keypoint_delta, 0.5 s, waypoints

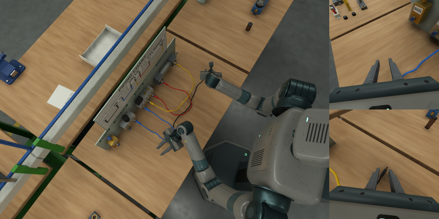R 241 1440 725, 7 78 63, 99 0 -11, 34. L -81 1410 190, -54 77 -33, -52 0 85, 34. Base. Camera 1467, -4 95 30, 100 4 0

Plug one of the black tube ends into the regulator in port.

R501510503499501499499501500 L500500500
